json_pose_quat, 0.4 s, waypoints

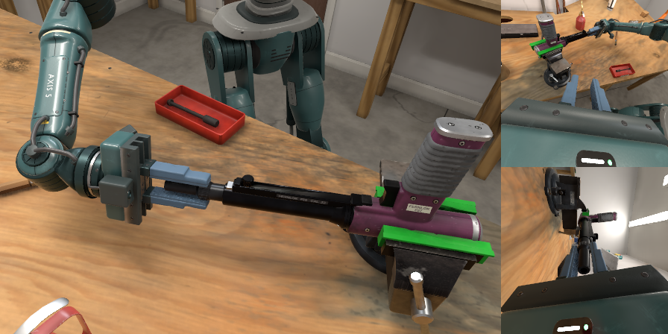R 549 -471 129, 65 76 2, -23 17 96, 22. L 538 -12 320, 5 -84 -54, -100 -5 -1, 24. Base. Camera 869 -603 514, -60 39 -70, 49 87 6
{"right": {"position": [0.549, -0.471, 0.129], "rotation": [0.345, 0.145, 0.683, 0.627], "gripper": 0.022}, "left": {"position": [0.538, -0.012, 0.320], "rotation": [0.327, 0.635, -0.606, 0.349], "gripper": 0.024}, "base": [0.000, 0.000, 0.000]}

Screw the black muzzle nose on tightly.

{"right": {"rotation": [0.343, 0.145, 0.686, 0.626], "gripper": 0.036}}
